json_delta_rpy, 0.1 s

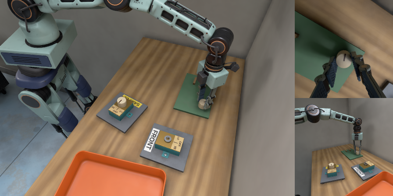R 722 -139 56, 3 2 -100, 52 -85 0, 35. Base. Camera 553 -715 689, -7 66 -75, 99 12 1

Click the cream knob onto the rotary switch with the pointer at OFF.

{"arm": {"position": {"x": -2.2, "y": -3.2, "z": 19.7}, "rotation": {"roll": 0.0, "pitch": -0.1, "yaw": -0.5}, "grip": 0.16}}
